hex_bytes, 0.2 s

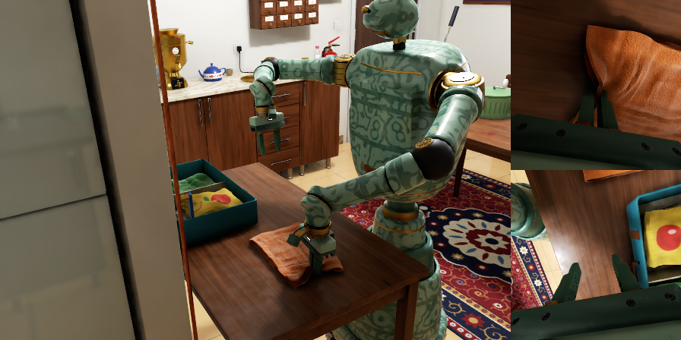R 26 528 1448, 8 99 -14, -89 0 -47, 50. L 129 724 1018, -3 100 7, -42 -7 90, 7. Base. Camera 1520, -2 38 92, 100 5 0

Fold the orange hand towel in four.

8008008008008008008C07F88297998238067FEF46800800800
